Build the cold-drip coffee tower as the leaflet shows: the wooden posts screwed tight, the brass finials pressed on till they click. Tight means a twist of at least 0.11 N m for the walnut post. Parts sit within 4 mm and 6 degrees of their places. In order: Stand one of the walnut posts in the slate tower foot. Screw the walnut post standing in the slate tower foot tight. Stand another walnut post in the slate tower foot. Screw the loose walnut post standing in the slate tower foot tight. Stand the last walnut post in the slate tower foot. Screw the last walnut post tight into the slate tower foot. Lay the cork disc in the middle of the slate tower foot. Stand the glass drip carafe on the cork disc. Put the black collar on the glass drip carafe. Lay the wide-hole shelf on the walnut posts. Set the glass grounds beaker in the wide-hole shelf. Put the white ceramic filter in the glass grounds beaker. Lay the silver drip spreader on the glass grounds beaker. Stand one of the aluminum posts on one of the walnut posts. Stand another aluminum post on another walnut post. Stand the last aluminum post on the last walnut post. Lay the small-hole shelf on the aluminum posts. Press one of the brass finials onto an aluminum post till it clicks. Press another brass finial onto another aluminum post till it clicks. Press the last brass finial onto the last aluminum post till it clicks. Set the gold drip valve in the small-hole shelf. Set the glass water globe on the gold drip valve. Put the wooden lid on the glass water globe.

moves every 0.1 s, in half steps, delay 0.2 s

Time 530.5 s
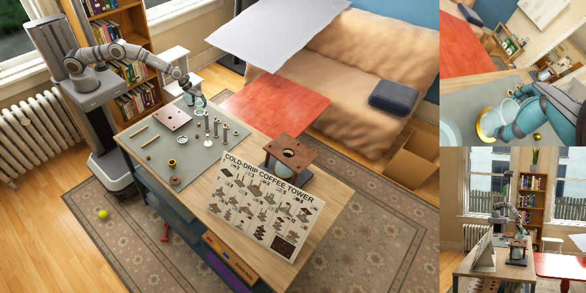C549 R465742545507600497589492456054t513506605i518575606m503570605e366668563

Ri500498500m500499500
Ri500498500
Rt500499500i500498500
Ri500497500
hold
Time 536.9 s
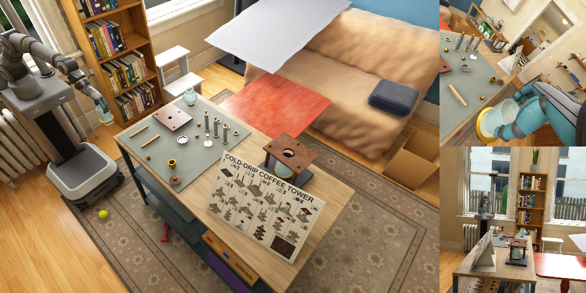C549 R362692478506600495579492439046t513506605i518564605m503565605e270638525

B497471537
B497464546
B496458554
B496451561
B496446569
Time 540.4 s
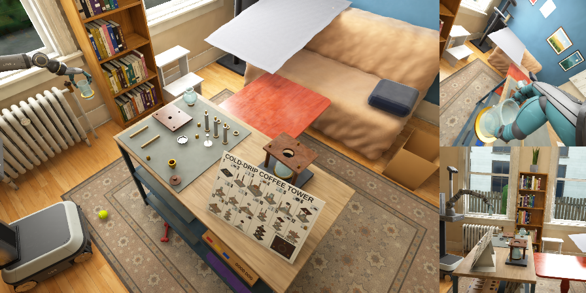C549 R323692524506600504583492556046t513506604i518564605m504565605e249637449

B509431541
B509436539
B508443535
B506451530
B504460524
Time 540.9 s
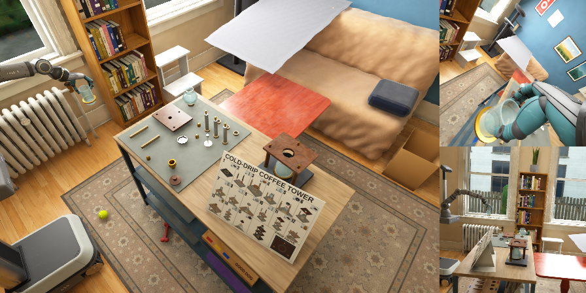C549 R328693515506600505574492567046t513506605i518564605m504565605e265635428

B502471517
B501483510
B501492504
B502494501
B505490500
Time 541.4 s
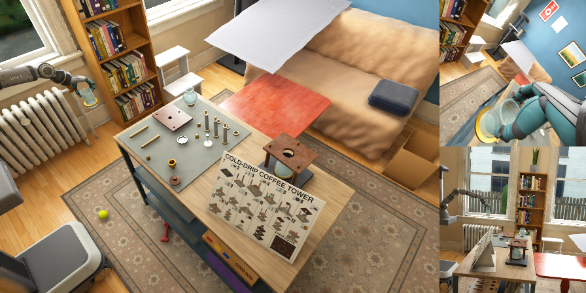C549 R331693510505600506569492572046t513506605i518564605m504565605e272635421

B508482500
B512475500
B515468499
B519462499
B522456498
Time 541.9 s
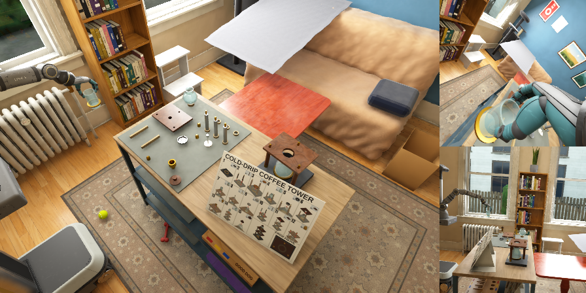C549 R339692507505600506569492572046t513506605i518564605m504565605e281635417

B526451498
B528446499
B530442501
B530438501
B531435500
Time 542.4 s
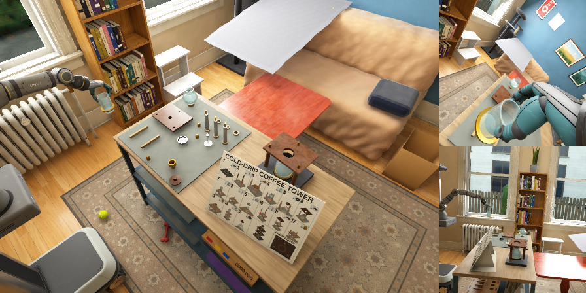C549 R362691497506600506569492572046t513506605i518564605m504565605e310638410

B531432499
B532430499
R506500504 B532429499
Rt502512499 B533429499
B533429499
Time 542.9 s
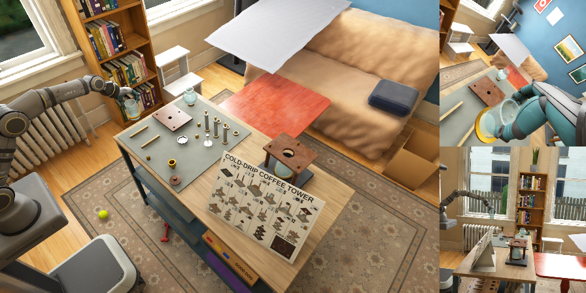C549 R399692484505600506569492572046t513506605i518564605m504565605e346638397

B533430499
R506500504 B533432499
B532435500
B530438500
B527442499
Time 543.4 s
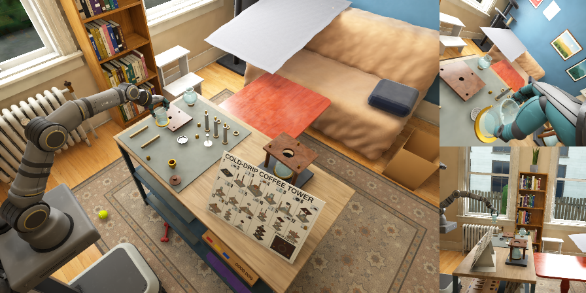C549 R436692470505600506570492571046t514506604i518564605m504565605e382638383

B525446499
B523451500
Rt500511500 B521457500
B518463499
B515469499
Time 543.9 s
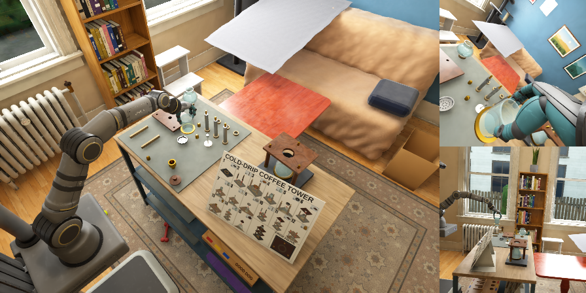C549 R464692459505600506570492571046t514506604i518564605m504565605e409638372

B512475500
B509482500
B505489500
B504495500
B510493500
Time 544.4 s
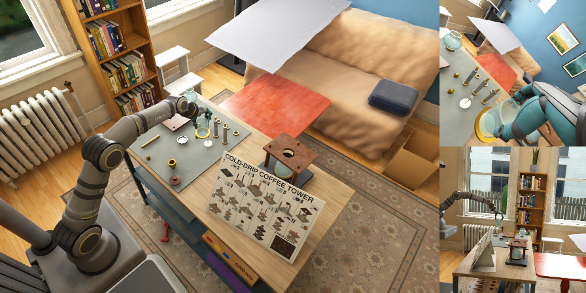C549 R478692453505600506570492571046t514506605i518564605m504565605e421638368

B522486500
B535477500
B545471501
Rt499511499 B549469501
B547470501
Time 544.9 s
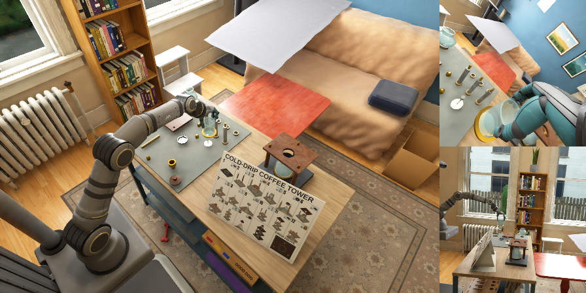C549 R490692455506600506570492571046t514506605i518564605m504565605e436639371

R502498504 B540475500
B528482500
B514491500
hold
hold
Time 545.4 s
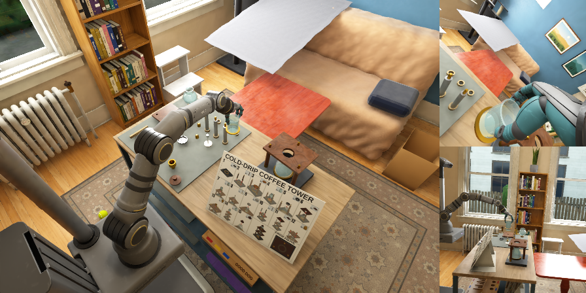C549 R513693460505600506570492571046t512506604i518564605m504565605e455638374

hold
hold
hold
hold
hold
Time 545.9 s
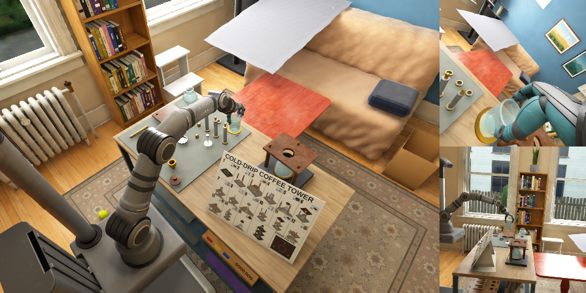C549 R513692460505600506570492571046t512506604i518564605m504565605e455638374

hold
hold
Rt501512500m500496499
hold
R504502508
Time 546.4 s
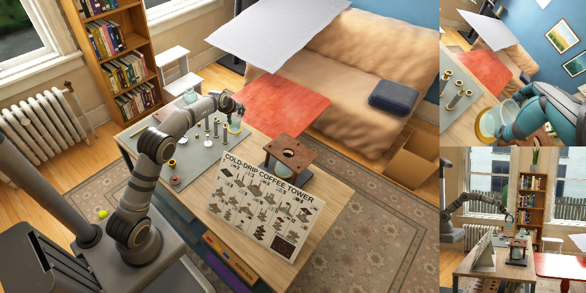C549 R513692460505600506570492571046t512506604i518564605m504565605e455638374

R503504510
hold
hold
hold
hold
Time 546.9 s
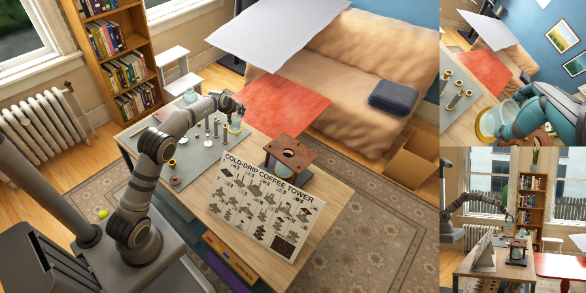C549 R513693460505600506570492571046t513506605i518564605m504565605e455638375

B505500503
B516500510
R504502508 B526500515
B527499514
B518500509
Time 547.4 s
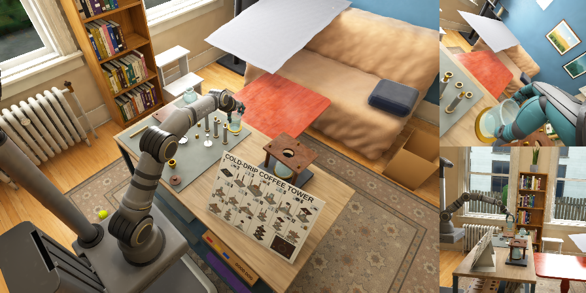C549 R515693466505600506568492573046t513506605i518564605m504565605e457638379

hold
hold
R494496492
hold
R502504500
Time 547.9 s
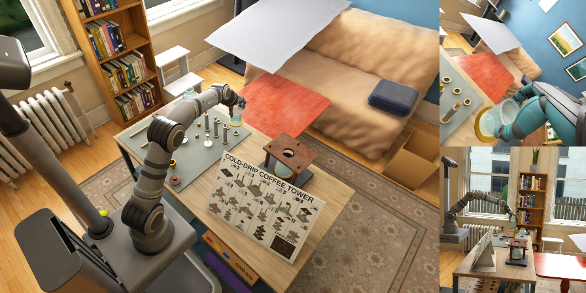C549 R515692471505600506567492574046t513506605i518564605m504565605e458635380

hold
hold
hold
hold
R517498489500502500500
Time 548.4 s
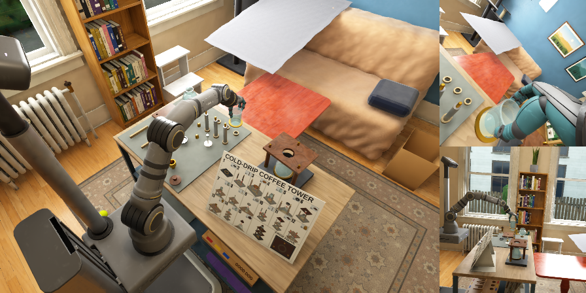C549 R514692471505600506567492574046t513506605i518564605m504565605e458635380

R535496476500504500500
R564492457500508500500
R589490442500512500500
R606488431500514500500
R616488424500516500500
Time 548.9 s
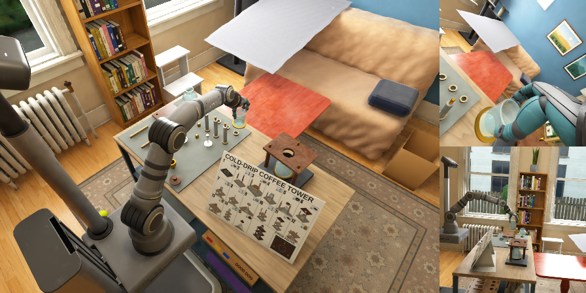C549 R522691466505600505569492572046t513506605i518564605m504565605e460635378

R620486420500514500500
R620486420500514500500
R620488418500512500500t502511500
R620492418500512500500
R620504422500512500500
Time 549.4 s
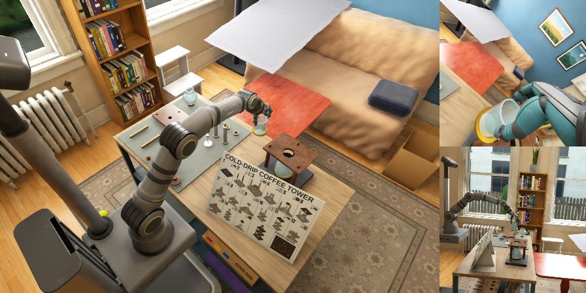C549 R545689451506600505576493565046t513506605i518564605m504565605e470638374

R620518428500516498500
R609540439500518498500
R591554453500516498500
R560560469500512500500
R533552484t499512499
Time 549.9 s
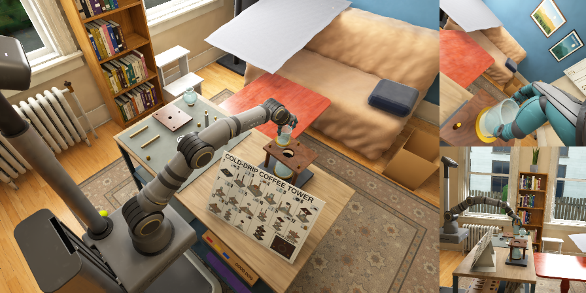C549 R568693438506600504582493557046t514506605i518564605m504565605e481647373

R512536493
hold
hold
hold
hold
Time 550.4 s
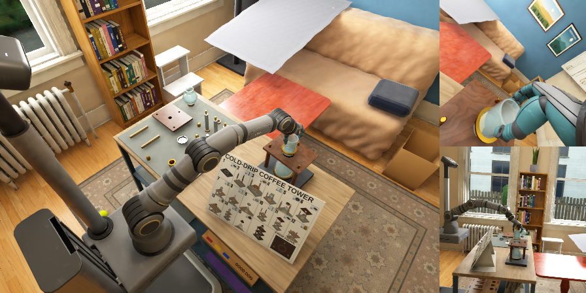C549 R572699436506600504584493554046t513506605i518564605m504565605e484651373

hold
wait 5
R500500496
R498500494
hold
hold
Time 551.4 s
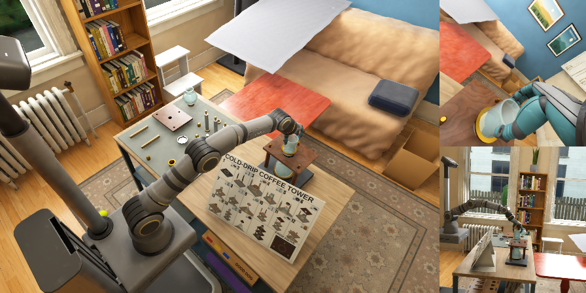C549 R572699435506600504584493554046t513506605i518564605m504565605e484651373

R500502498
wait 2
R500502500
R502504502
R504506504
R506510506498500500500
R504512504
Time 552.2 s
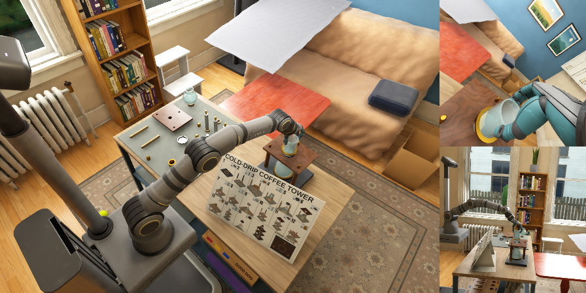C549 R572699435506600504584493554046t513506604i518564605m504565605e484651373

R502512502
R500514500
R500514500
R500516500
R500516500
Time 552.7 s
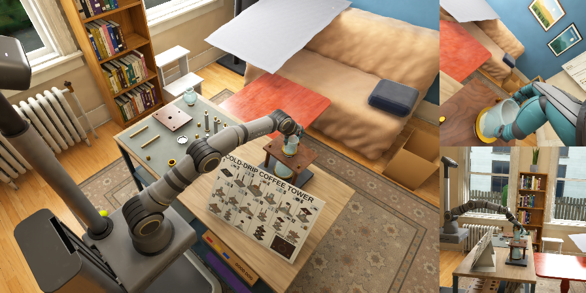C549 R573702436506600503584493554046t513506604i518564605m504565605e485653374

R500514498
R500514498
R500514498
R500514500
R500512500
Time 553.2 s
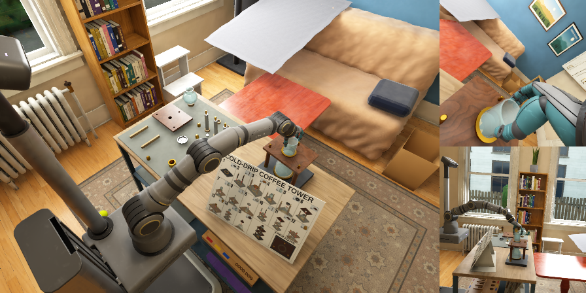C549 R573704436506600503584493554046t513506604i518564605m504565605e485653374

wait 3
Rt500507500i500496499m500497499
Rt500501500i500499500m500499500
Rt500499500i500501500m500501500
Rt500498500i500501500m500501500
Rt500498500i500502500m500502500
Rt500497500i500502500m500503500
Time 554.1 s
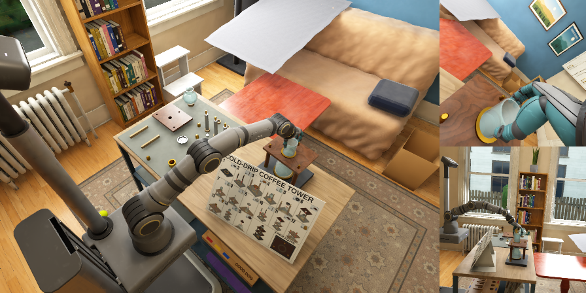C549 R573706436506600503584493554050t513504604i518567605m503567605e485654374

Rt500493500i500510500m500510500
Rt500492500i500513500m500512500
Rt500496500
Rt500501500
Rt500502500
hold
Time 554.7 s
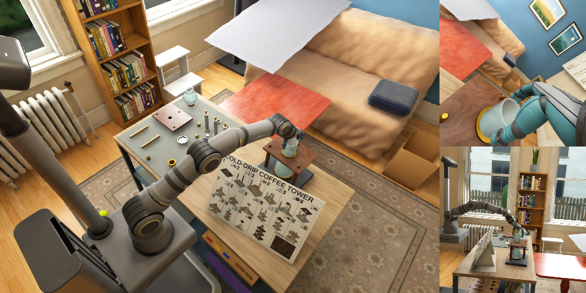C549 R573706436506600503584493554069t513499605i518580605m503580605e485654374

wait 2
R500496498
R500484498
R498468500
R496452502
R480444507504506502500
R449450517510516507500
R414464530515524511500
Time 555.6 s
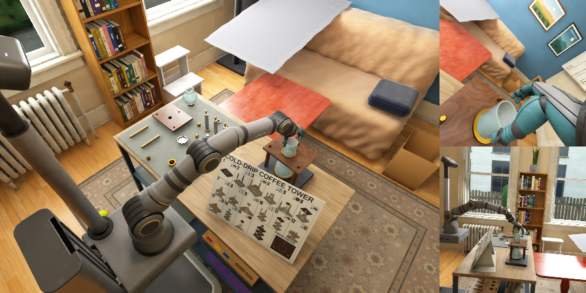C549 R573701436507600503584493554069t513499605i518580605m503580605e484652374

R388484538519532513500
R376504544521534513500
R374526546521532513500
R375542548519528511500
R379556550518524509500
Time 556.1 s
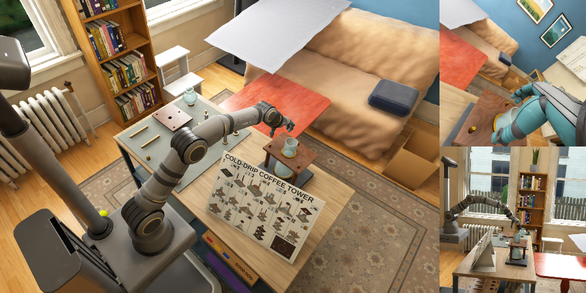C549 R554695443501599514592494538069t513499605i518580605m503580605e469638376

R381564550516524509500
R381570550516522507500
R383570550514522507500
R383570550514522505500
R383570552516522505500
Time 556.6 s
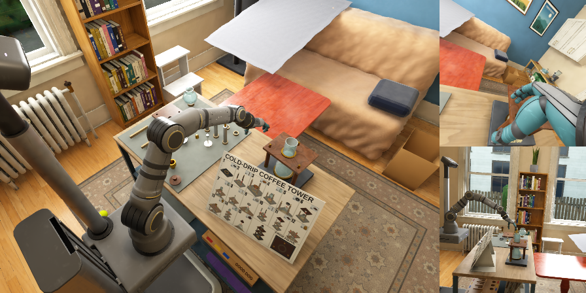C549 R530706453499597526598496521069t513499605i518580605m503580605e454635382

R383570552516522505500
R385570554516520503500
R385570554516520503500
R385570554516520503500
R383570554516522503500
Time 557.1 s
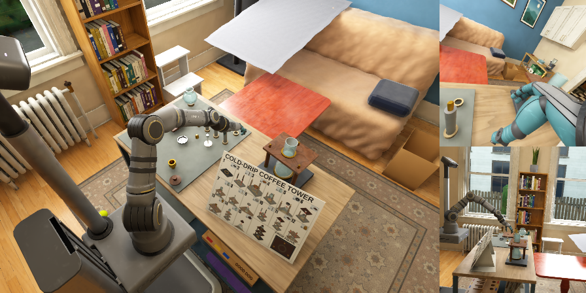C549 R507720464500594535600497506069t513499605i518580605m503580605e436642391

R387566552516520503500
R397562547514520503500
R414552540512516501500
R436540529510512501500
R457528520
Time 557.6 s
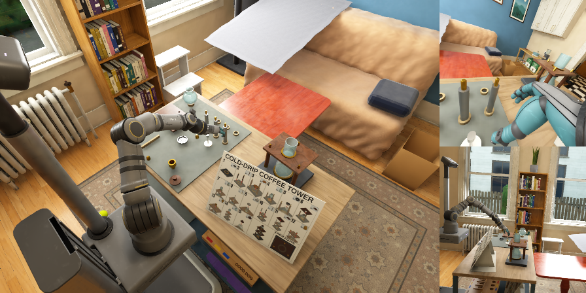C549 R485732475504589545600499492069t513499605i518580605m503580605e419655397

hold
hold
hold
hold
hold
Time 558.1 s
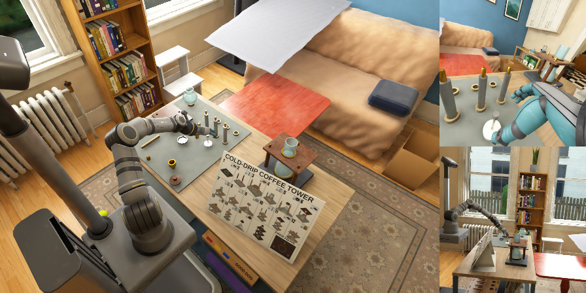C549 R478737478506588548599500488069t513499605i518580605m503580605e415659398

hold
hold
hold
hold
R504502500
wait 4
Rt500499500i499501500m500498500
Rt500497500i498503500m500485495
Rt500494499i496506499m501464480
Rt500492499i496507499m501462465
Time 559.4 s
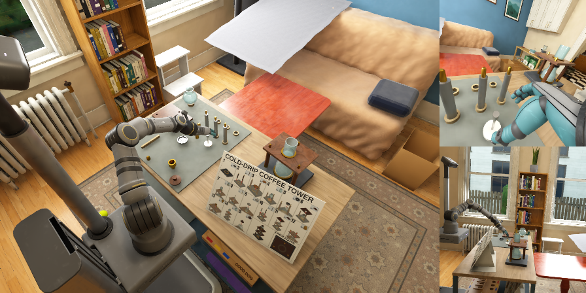C549 R478737478506588547599500488069t513498604i518581605m503578605e415659398

Rm501474464
Ri498503499
hold
Rm500500496
Rt500501500i500494501m500500498
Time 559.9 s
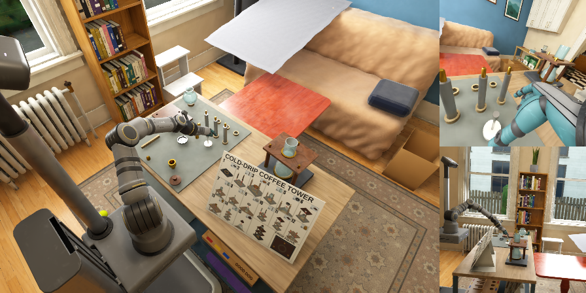C549 R478737478506588547599500488061t513490603i513589604m505537565e415659398

Rt500507501i500488501
Rt500512501i500484501
Rt500515501i500486501
Rt500513500i500487500
Rt500512500i500490500
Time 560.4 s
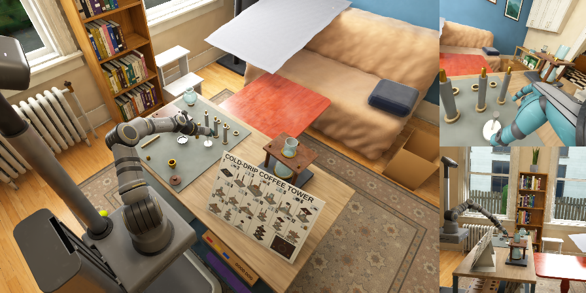C549 R478737478506588547599500488042t513501605i513573605m505537562e415659398

Rt500511500i500496500
Rt500505500i500497500
Rt500503500
Rt500503500
Rt500505499i500494499
Rt500501500i500499500
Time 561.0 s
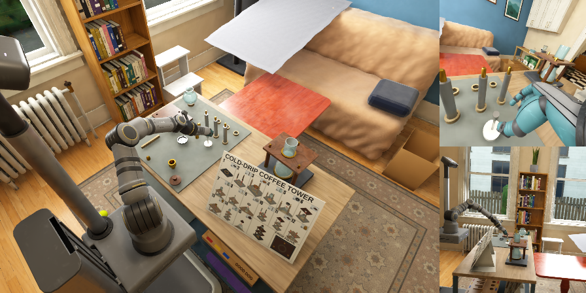C549 R478737478506588547599500488020t513516604i513561605m505537562e415659398

Rt500501500
R504510506
R507522514
R509534522
R509540526
R507538522
R505532518
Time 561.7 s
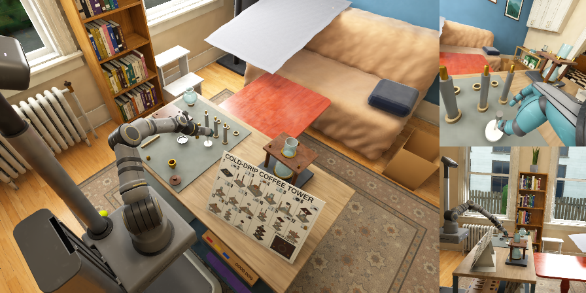C549 R479741481506588547599500488020t513516604i513562605m505537562e417663400

R503522510
hold
hold
hold
hold
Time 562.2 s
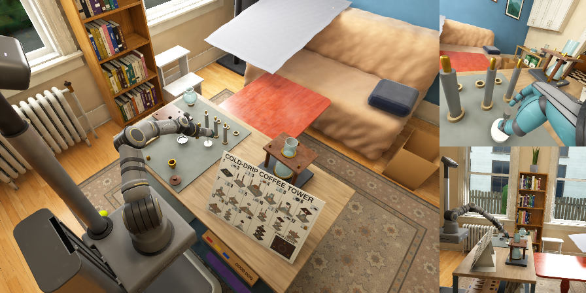C549 R479745484506588547599500488020t513516604i513562605m505537562e418667402

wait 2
Rt500504500i500496500
Rt500505500i500495500
hold
Rt500504500i500495500
Rt500504500i500495500
Rt500504500i500495500
Rt500504500i500495500
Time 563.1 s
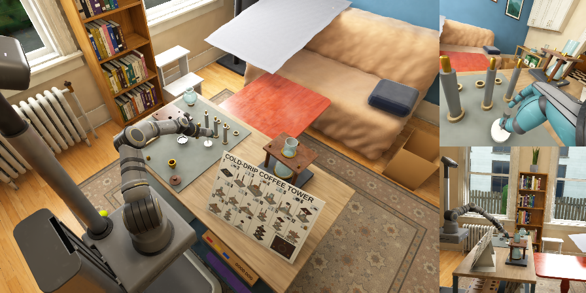C549 R479745484506588547599500488012t513522604i513556605m505537562e418667402

Rt499504500i500495500
Rt499504500i500494500
Rt499505500i500494500
Rt500503499i500497499
Rt501507498i501494497m500500498
